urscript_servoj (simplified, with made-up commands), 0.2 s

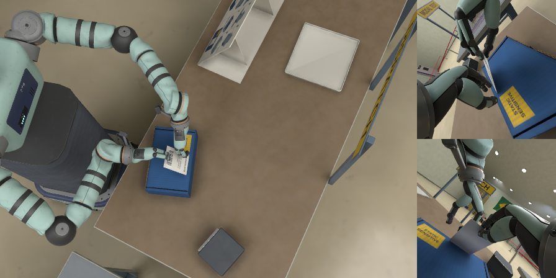R joints 67 42 -79 112 8 -92 130, 568 -49 949, 71 14 -69, 70 1 72, 0, tips 13 35 104, 18 43 105, 4 44 104. L joints 80 29 -63 61 111 -65 -25, 614 6 910, 13 3 -99, -17 99 0, 22, tips 13 -22 104, 18 -57 105, 3 -56 105. Torso joints 240. Base. Camera 879 -392 2422, -12 28 -95, 98 21 -6
right: servoj([1.1740, 0.7323, -1.3738, 1.9567, 0.1411, -1.6119, 2.2762])
right: rq_move(255)
right: set_thumb([0.013, 0.035, 0.104])
right: set_index([0.018, 0.043, 0.105])
right: set_middle([0.004, 0.044, 0.104])
left: servoj([1.3954, 0.5086, -1.1001, 1.0632, 1.9335, -1.1277, -0.4440])
left: rq_move(185)
left: set_thumb([0.013, -0.022, 0.104])
left: set_index([0.018, -0.057, 0.105])
left: set_middle([0.003, -0.056, 0.105])
set_torso([0.240])
set_base([0.000, 0.000, 0.0000])

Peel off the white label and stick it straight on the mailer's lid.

right: servoj([1.1348, 0.7283, -1.4007, 1.9836, 0.1041, -1.6534, 2.3110])
right: set_thumb([0.013, 0.040, 0.102])
right: set_index([0.018, 0.039, 0.103])
right: set_middle([0.004, 0.042, 0.103])
left: servoj([1.3976, 0.5042, -1.1016, 1.0614, 1.9307, -1.1257, -0.4411])
left: rq_move(184)
left: set_middle([0.003, -0.057, 0.105])
set_base([0.000, 0.000, 0.0001])
